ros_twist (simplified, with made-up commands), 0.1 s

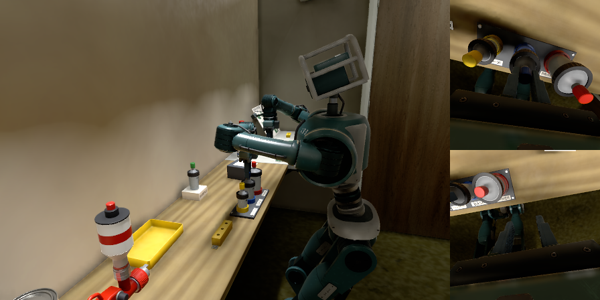R 299 -258 243, 0 0 -100, 0 -100 0, 40. L 367 -70 146, 0 -1 -100, 0 -100 1, 21. Base. Camera 66 1090 606, 32 -91 -28, -95 -32 -5

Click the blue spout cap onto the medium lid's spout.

right_twist: {linear: {x: 0.000, y: 0.000, z: 0.000}, angular: {x: 0.00, y: 0.00, z: 0.00}}
right_gripper: {position: 0.040}
left_twist: {linear: {x: 0.003, y: -0.004, z: 0.073}, angular: {x: -0.03, y: -0.04, z: 0.01}}
left_gripper: {position: 0.010}
cmd_vel: {linear: {x: 0.000, y: 0.000}, angular: {z: 0.00}}
